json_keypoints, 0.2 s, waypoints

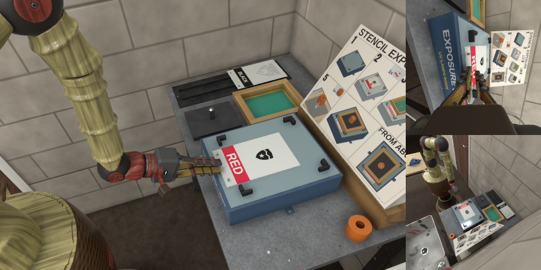R 553 93 119, 91 -6 -41, 41 -4 91, 8. Base. Camera 400 -399 800, 18 66 -73, 93 -35 -9
{"arm": {"points": [443.4, 99.4, 168.8, 546.8, 93.3, 106.5, 558.3, 92.3, 131.9]}, "base": [0.0, 0.0, 0.000]}

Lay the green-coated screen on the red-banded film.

{"arm": {"points": [443.4, 99.5, 168.8, 546.5, 93.4, 106.0, 558.5, 92.4, 132.4]}, "base": [-0.1, -0.2, 0.000]}
